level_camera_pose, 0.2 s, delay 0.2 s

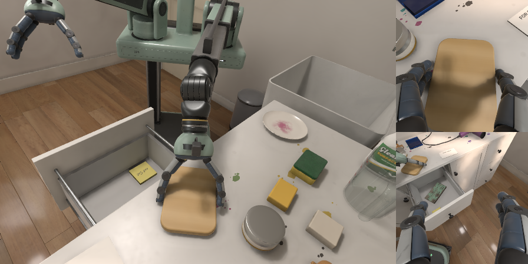R -361 266 568, 18 66 -73, -97 0 -25, 126, tips 0 -75 146, 12 74 147, -12 74 147. L 37 446 286, 5 76 -65, -100 6 0, 119, tips 0 72 145, 12 -64 147, -12 -65 147. Camera 1316, 7 66 75, 99 -11 0
R410567392518566427403500475126t500500500i500500500m500500500 L509612321505576435400506500119t500500500i500500500m500500500

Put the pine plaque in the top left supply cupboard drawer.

L509610322505576435400506500095t500469506i500523503m500528503
